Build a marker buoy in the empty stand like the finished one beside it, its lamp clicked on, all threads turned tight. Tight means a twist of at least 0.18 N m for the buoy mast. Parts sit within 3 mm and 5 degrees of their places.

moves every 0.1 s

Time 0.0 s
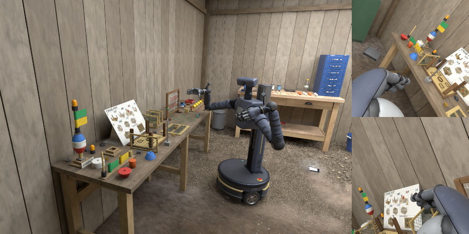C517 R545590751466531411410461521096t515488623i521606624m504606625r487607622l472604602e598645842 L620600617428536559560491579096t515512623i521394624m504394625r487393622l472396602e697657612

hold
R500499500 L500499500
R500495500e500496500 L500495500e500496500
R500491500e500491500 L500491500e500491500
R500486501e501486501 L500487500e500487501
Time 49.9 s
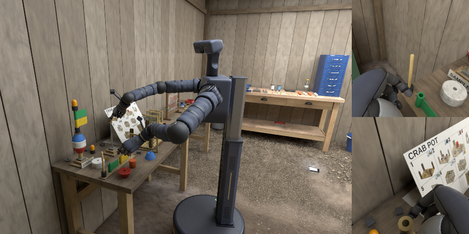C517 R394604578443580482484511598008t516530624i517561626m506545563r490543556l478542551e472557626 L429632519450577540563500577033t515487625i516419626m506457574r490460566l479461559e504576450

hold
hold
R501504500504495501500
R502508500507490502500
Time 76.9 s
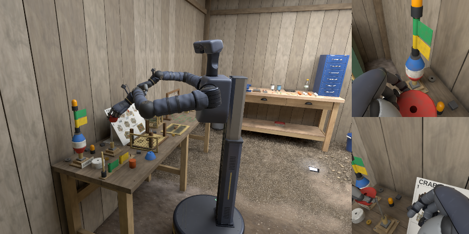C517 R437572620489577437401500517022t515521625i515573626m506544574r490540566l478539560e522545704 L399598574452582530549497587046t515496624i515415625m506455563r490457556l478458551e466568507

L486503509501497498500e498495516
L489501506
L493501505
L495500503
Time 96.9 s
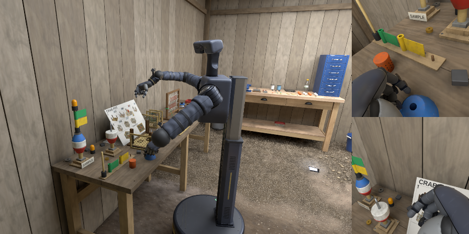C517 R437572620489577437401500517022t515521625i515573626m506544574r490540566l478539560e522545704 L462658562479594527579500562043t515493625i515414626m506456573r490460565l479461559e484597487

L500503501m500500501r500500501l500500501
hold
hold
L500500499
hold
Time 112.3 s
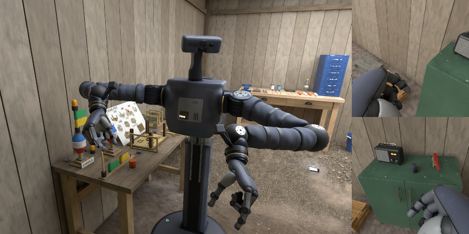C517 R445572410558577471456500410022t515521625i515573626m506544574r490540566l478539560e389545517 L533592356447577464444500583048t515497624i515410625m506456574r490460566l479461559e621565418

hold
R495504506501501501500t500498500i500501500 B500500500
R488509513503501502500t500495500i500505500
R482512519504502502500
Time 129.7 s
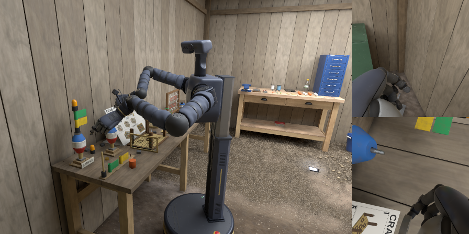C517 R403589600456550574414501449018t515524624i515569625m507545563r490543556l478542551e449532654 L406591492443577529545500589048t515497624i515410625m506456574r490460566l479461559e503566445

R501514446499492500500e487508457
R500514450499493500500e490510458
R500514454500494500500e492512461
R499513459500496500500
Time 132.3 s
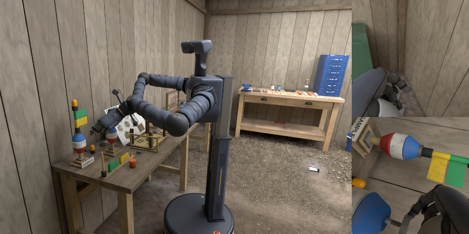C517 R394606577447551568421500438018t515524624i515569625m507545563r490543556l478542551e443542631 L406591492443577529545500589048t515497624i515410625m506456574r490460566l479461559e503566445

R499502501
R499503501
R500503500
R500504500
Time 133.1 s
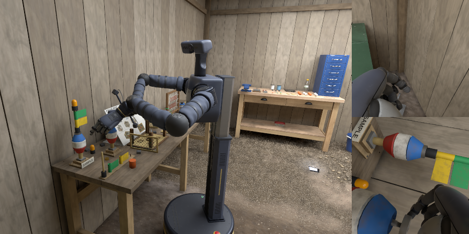C517 R394609577447551568421500438018t515524624i515569625m507545563r490543556l478542551e443544630 L406592492443577529545500589048t515497624i515410625m506456574r490460566l479461559e503566445

hold
hold
R500503501
R500506501
R500507500e499509499
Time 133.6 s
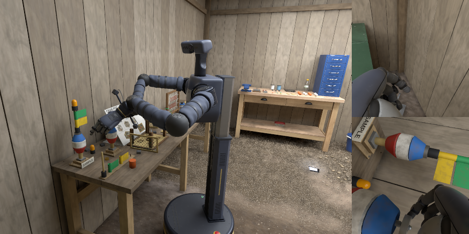C517 R394611577447551568421500438018t515524624i515569625m507545563r490543556l478542551e443545630 L406591492443577529545500589048t515497624i515410625m506456574r490460566l479461559e503566445

R500506500
R500506500
R500506500
R500504500
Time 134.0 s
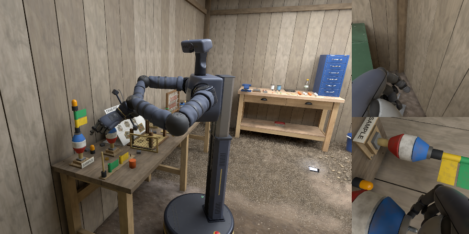C517 R394613577447551568421500438018t515524624i515569625m507545563r490543556l478542551e442548630 L406592492443577529545500589048t515497624i515410625m506456574r490460566l479461559e503565445

R500503500
hold
R500502501
R500502501500500500500
hold
Rt501513497i501489498 L500501499t500496500i500504500
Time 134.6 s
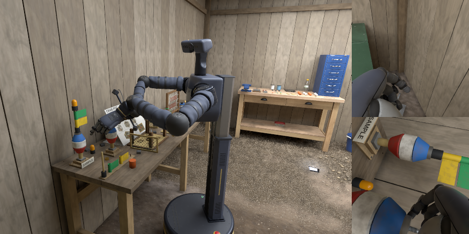C517 R394613577447551568421500438018t514524624i515569625m507545563r490543556l478542551e442548630 L407591492443577529545500589048t515497624i515410625m506456574r490460566l479461559e503565445

Rt500504499i500496499 L501508495500502500500t500488500i500512500
Rt500499500i500501500 L502516490499504499500i500512500
Rt501497500i501502500 L503525485499506499500t500489500i500511500
Rt501497500i501503500 L503530483498508498500t500498500i500503500
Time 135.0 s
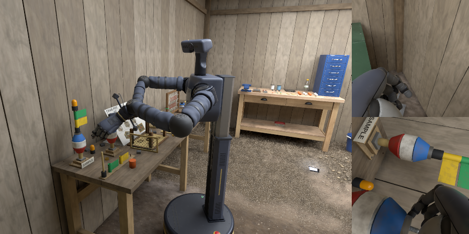C517 R394614577447551568421500438020t514522624i515571625m507545563r490543556l478542551e442548630 L407598488445577531550500587031t515485624i515422625m506456574r490460566l479461559e508566443

Rt500496500i500504500 L504538484497511497500t500490499i501510499m500500498r500499498l500499498
R501499499t500493500i500508500m500499505r500498504l500499504 L503542486497514497500t500498500i500501500m500500501r500499500l500499500
R505495494m500498507l500499503 L502544492497517497500t500495499i500507499m500501500e513503496
R510490487t501495500m500499509r500498507l501498506 L501542500497518497500t500502500i500497500m500500501r500500501l500500501e505503499
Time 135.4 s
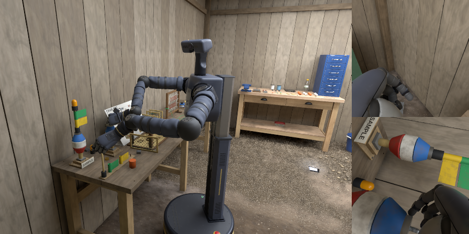C517 R395613576447551568421500438030t514516624i515578625m507544567r490542559l478541553e442548629 L409615483456581538566501575023t515480624i515427625m506457574r490459565l479460559e515568441

R515485480r500500504l500500503 L500541508496518497500i500498500e496506503
R517481478499500500500m500501504r500500504l500500503 L499541515496517497500
R517472481494502498500l500500502 L498538518497514497500
R515464487488504495500r500500502 L498534518498511497500
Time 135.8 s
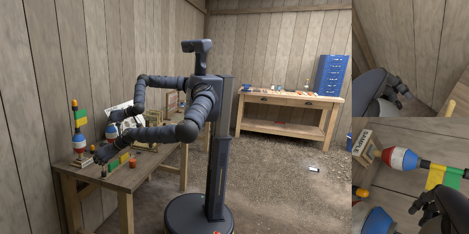C517 R401605568448554566421499439033t515514624i515579625m507544573r490541564l478540557e443544624 L409633488470585543582501557025t515481624i515425625m506456574r490460566l479460559e512572443

R511460494484505494500m500500501r500500502 L497529516498508498500
R508462500483505494500l500500501 L497525514499506499500
R506467502483504494500r500499501 L497520511499504500500
R504471502483504494500r500499501e502495523 L497515508499502500500
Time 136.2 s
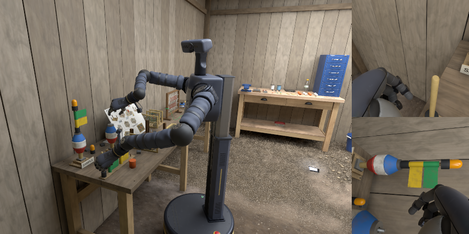C517 R406590566458573554417492445033t515514624i515579625m507544574r490541565l478540559e444537632 L408644494476586544588500548025t515481624i515425625m506456574r490460566l479460559e508577447

R503473503483505494500e502499522 L498508504
R503476504484505494500l501499501
R503477504484505494500
R503478503483505494500
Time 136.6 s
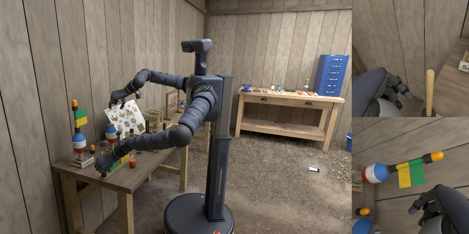C517 R407579566468587537412488454033t515514624i515579625m507544574r490540566l479539560e445536641 L407646496476587544588500547025t515481624i515425625m506456574r490460566l479460559e507579448

R502479503483504494500
R502480504483504494500
R502481504483505494500
R502481504483505494500
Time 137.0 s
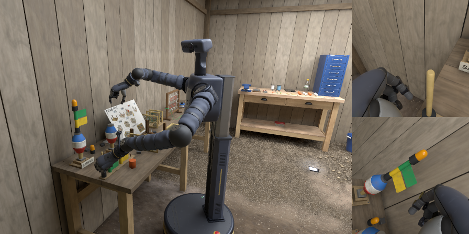C517 R409571567479597515408485463033t515514624i515579625m507544574r490540566l479539560e446537650 L407646495476587544588500548025t515481624i515425625m506456574r490460566l479460559e507579448

R502481504483504494500
R502481505484504494500
R502481505484505493500
R502481505483505493500
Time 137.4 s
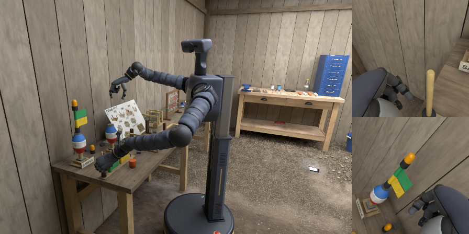C517 R410563568489599492405487473033t515514624i515579625m507544574r490540566l479539560e448538657 L407646495476587544588500548025t515481624i515425625m506456574r490460566l479460559e507579448

R502480504483505494500
R502479505483504494500
R503478505483504494500
R503477505483505494500
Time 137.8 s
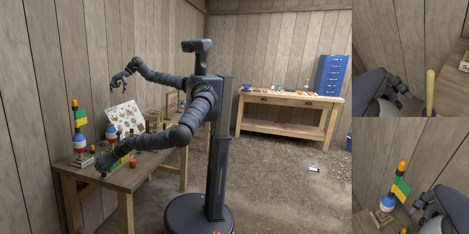C517 R411554569496595468402490483033t515514624i515579625m507544574r490540566l479539560e451540664 L407646495476587544588500548025t515481624i515425625m506456574r490460566l479460559e507579448

R504474504483505494500
R504472505484504494500
R505470505485504494500
R505470505486504495500
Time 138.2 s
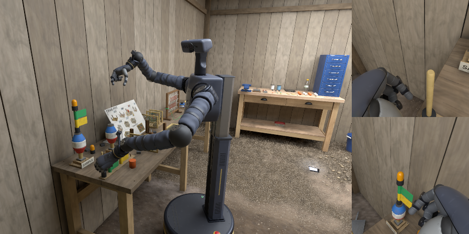C517 R413542570502584446400496491033t515514624i515579625m507544574r490540566l479539560e453541668 L407646495476587544588500548025t515481624i515425625m506456574r490460566l479460559e507579448

R504472504489503496500
R503477503492502497500
R502487501495501498500
hold
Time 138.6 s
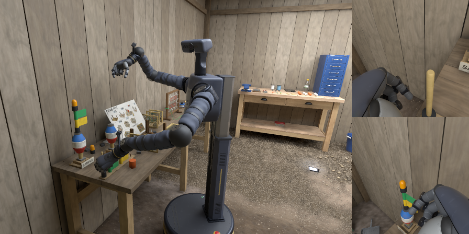C517 R415532571504577436400500495033t515514624i515579625m507544574r490540566l479539560e454539670 L407646495476587544588500548025t515481624i515425625m506456574r490460566l479460559e507579448

R500500500
hold
L500501501
L499507504
L497514508
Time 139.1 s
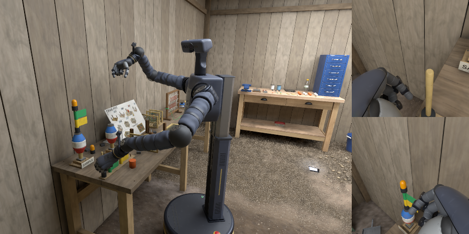C517 R415532571504576436400500495033t515514624i515579625m507544574r490540566l479539560e454540670 L407647496476587544588500548025t515481624i515425625m506456574r490460566l479460559e506579448

L495519510
L494520510
L496518509
L497513507500500500500e493506507
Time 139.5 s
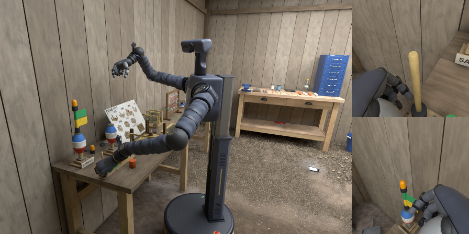C517 R415532571504576436400501495033t515514624i515579625m507544574r490540566l479539560e454540670 L405655500476587544588500547025t515481624i515425625m506456574r490460566l479460559e503585453

L498509505
L498506503
L499503502
hold
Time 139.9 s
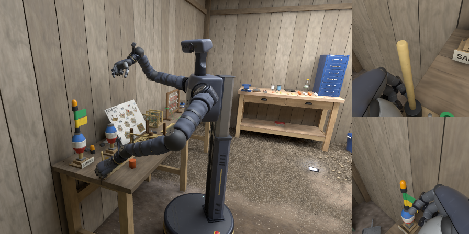C517 R415532571504576436400500495033t515514624i515579625m507544574r490540566l479539560e454540670 L404658502476587544588500547025t515481624i515425625m506456574r490460566l479460559e502586454

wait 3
Lt500495500i500504500
L501500499500500499500
Li500504500
Lt500497500i500504500
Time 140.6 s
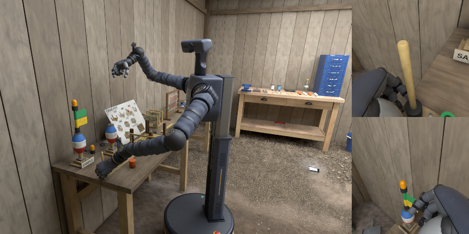C517 R415532571504576436400500495033t515514624i515579625m507544574r490540566l479539560e454540670 L404658502477587544588499547019t515477624i516429625m506456574r490460566l479460559e502586454

Lt500497500i500504500
Li500504500
Lt500497500i500504500
Lt500497500i500504500
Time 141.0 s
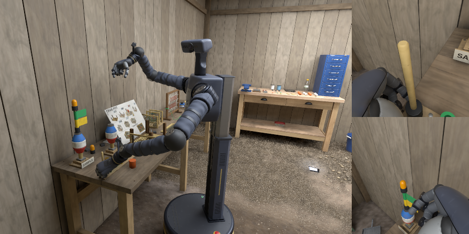C517 R415532571504576436400500495033t515514624i515579625m507544574r490540566l479539560e454540670 L404658501477587544588499547014t515474624i516433625m506456574r490460566l479460559e502586454

Lt500497500i500502500
L500498500t500494499i500506499
L500493500t501481495i502519494m500500497r500500498l500500498
L500487500t503470488i505530487r500500497
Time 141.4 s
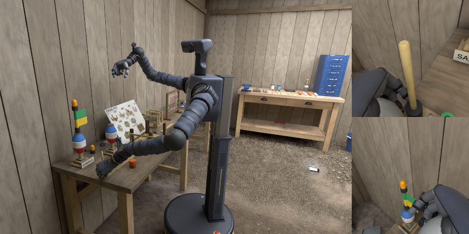C517 R415532571504576436400500495033t515514624i515579625m507544574r490540566l479539560e454540670 L404657501477587544588499547011t515472624i515435625m506456573r490460566l478460559e502585454

L499478501t504468487i506532485m500500497l501500497
L498471502500499501500t504467486i506533485m500500497r500500497
L496465506500498500500m500500497r500500497l501499498
L493460510500496500500m500500497l501499498
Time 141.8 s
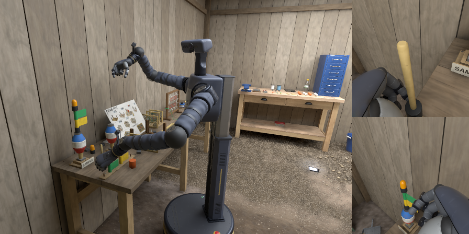C517 R415532571504576436400500495033t515514624i515579625m507544574r490540566l479539560e454540670 L403646502476587543587500549009t514470624i516436625m507456569r490460562l479460556e502581451

L490455517500495500500t505468486i505533484m500500497r500500497l500500498e487485502
L489454523500493500500t507468487m500500497l500500498e481487507
L492456530500492500500e478490511
L496460537500490500500m500500497r500499497l500499498e475495517
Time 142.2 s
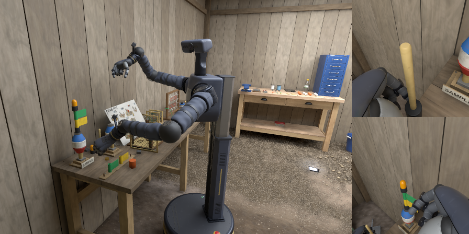C517 R415532571504577436400500495033t515514624i515579625m507544574r490540566l479539560e454540670 L399627512471587541582500557009t513470624i517436625m507456566r490460559l479460554e495576454

L500464543500489500500e471497523
L504468547500488500500e468499529
L507472549500488500500t507468486m500499499r500499499l500499499e467499534
L508475549500488500500e467499539
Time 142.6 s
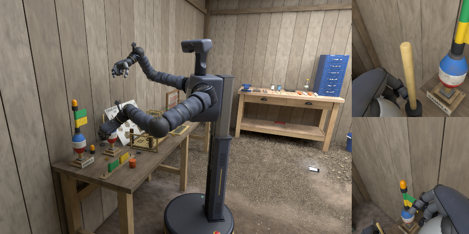C517 R415532571504577436400500495033t515514624i515579625m507544574r490540566l479539560e454540670 L400613531465586536571500571009t513470624i516436625m507456563r490459557l478459552e482575465

L509477550500489499500e467497544
L509478550500490499500t507468486r499499499l500500499e469496547
L509480548500491500500e474496547
L508483544500493500500e479495545
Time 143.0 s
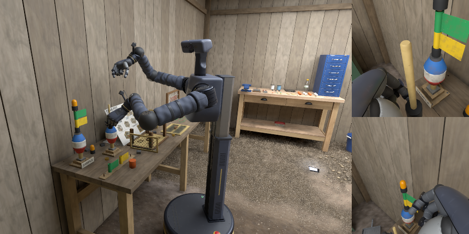C517 R415532571504577436400501495033t515514624i515579625m507544574r490540566l479539560e454540670 L403603552460587530559499581009t515470624i516435625m507455563r490458556l478458551e469574484

L506486540500495500500
L504489535500496500500
L501493530500497500500
L498498524500498500500
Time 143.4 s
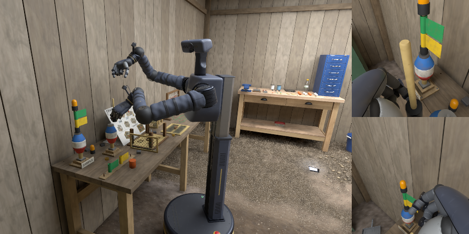C517 R415532571504577436400500495033t515514624i515579625m507544574r490540566l479539560e454540670 L405598567458587527554499584009t515470624i516435625m507455563r489458556l478458551e463572500

L495503516
L494507509
L496505504500500500500
hold
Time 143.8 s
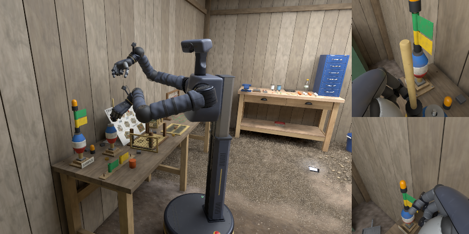C517 R415532571504576436400500495033t515514624i515579625m507544574r490540566l479539560e454540670 L402600572458587527553500585009t515470624i516435625m507455563r489458556l478458551e462573506

hold
hold
Lt507468486r500499500
L499501500
L495502503
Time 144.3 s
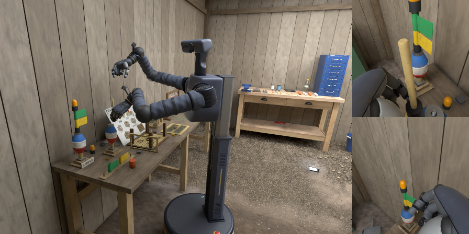C517 R415532571504576436400500495033t515514624i515579625m507544574r490540566l479539560e454540670 L402600572458587527553500585010t517470624i516435625m507455563r490457556l478458551e462573506

L491503506e498497508
L488504509e498496510
L487504509501500501500e498498511
L489503508
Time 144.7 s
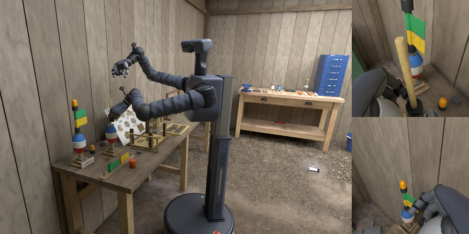C517 R415532571504576436400500495033t515514624i515579625m507544574r490540566l479539560e454540670 L397602575458586527553499585010t518470624i516436625m507455563r490457556l478458551e461572510

L492502505
L494501503
L497501502
Lt502468486
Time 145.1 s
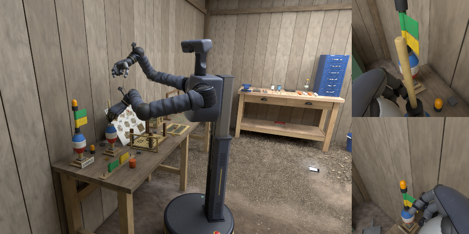C517 R415532571504576436400500495033t515514624i515579625m507544574r490540566l479539560e454540670 L395603577457586527553499585010t518470624i516436625m507455563r490457556l478458551e461572512

L500500501
hold
hold
L500501500497504500500
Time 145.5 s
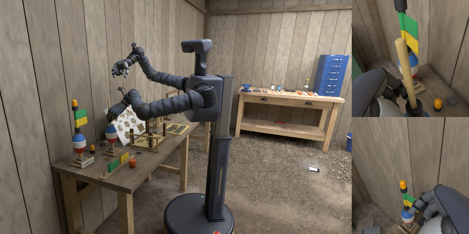C517 R415532571504576436400500495033t515514624i515579625m507544574r490540566l479539560e454540670 L394603577457586527553499585010t517470624i516435625m507455563r490457556l478458551e461572513

L500502500494508500500
L500502499495507500500
L500502499
L500503500
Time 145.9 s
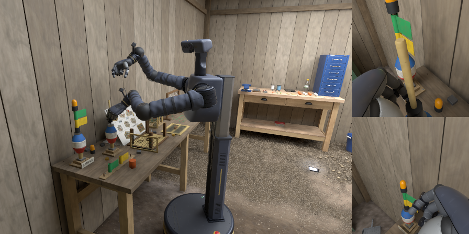C517 R415532571504576436400500495033t515514624i515579625m507544574r490540566l479539560e454540670 L394604577460588526560504580010t517470624i516435625m507455563r490457556l478458551e461571511

L500505500
L500505500
L500504500
hold
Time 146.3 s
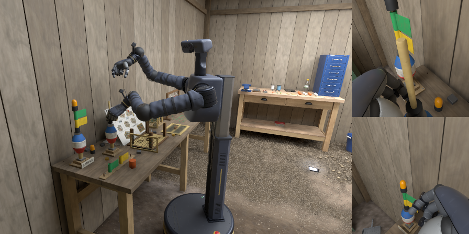C517 R415532571504576436400500495033t515514624i515579625m507544574r490540566l479539560e454540670 L394606577459588526560504580010t517470624i516435625m507455563r490457556l478458551e461572511

hold
hold
hold
L500501500500499500500
L500503500501500500500
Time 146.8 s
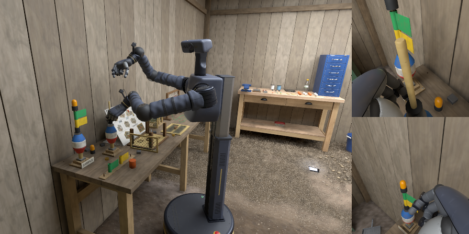C517 R415532571504576436400500495033t515514624i515579625m507544574r490540566l479539560e454540670 L394606577459588525559504580010t517470624i516435625m507455563r490457556l478458551e461573512

L500503500501504500500
L500501499500510500500
L499501498500519500500e502496474
L498501497500528500500
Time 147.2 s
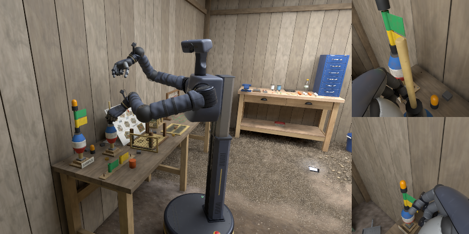C517 R415532571504576436400500495033t515514624i515579625m507544574r490540566l479539560e454540670 L394607577464588532571504571010t517470624i516435625m507455563r490457556l478458551e462572506

L497501496500536500500
L496502497500541500500e510496458
L496502498500543500500e509492465
L496502499500543500500e506489475
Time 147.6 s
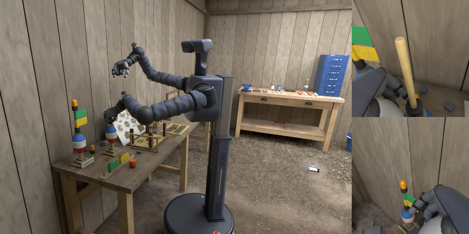C517 R415532571504577436400500495033t515514624i515579625m507544574r490540566l479539560e454540670 L394607577486588546598504521010t517470624i516435625m507455563r490457556l478458551e465570490

L496502500501539500500t502469487e503491486
L496502500501534500500e500494496
L496502501500531500500e498501506
L496502501500530500500
